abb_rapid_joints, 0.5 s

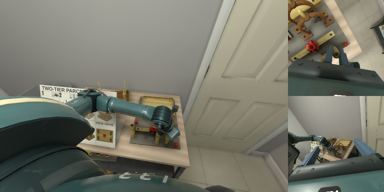R joints 1 27 37 133 -69 83 -26, 343 -233 1201, 45 89 -7, 88 -45 -12, 110. L joints 52 42 -77 121 -138 82 58, 410 110 914, 35 -11 -93, -32 -95 0, 19. Torso joints 473. Base. Head 34 40. Camera 99 48 1410, 63 43 -65, 56 -83 0
T_ROB_R: MoveAbsJ [0.9,27.0,37.4,133.4,-69.5,83.0,-26.3], vmax, fine, tool0;
T_ROB_R: g_MoveTo 110.0;
T_ROB_L: MoveAbsJ [52.2,41.5,-76.7,121.3,-138.3,81.7,57.6], vmax, fine, tool0;
T_ROB_L: g_MoveTo 18.6;
Set_torso [472.8];
Set_base [0.0,0.0,0.0];
Set_head [34.2,40.3];

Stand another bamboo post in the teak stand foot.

T_ROB_R: MoveAbsJ [1.0,27.0,37.4,133.5,-69.5,83.0,-26.3], vmax, fine, tool0;
T_ROB_L: MoveAbsJ [57.2,47.0,-70.0,125.3,-129.3,86.9,57.0], vmax, fine, tool0;
T_ROB_L: g_MoveTo 0.2;
Set_base [0.0,-0.1,0.0];
Set_head [34.1,40.3];
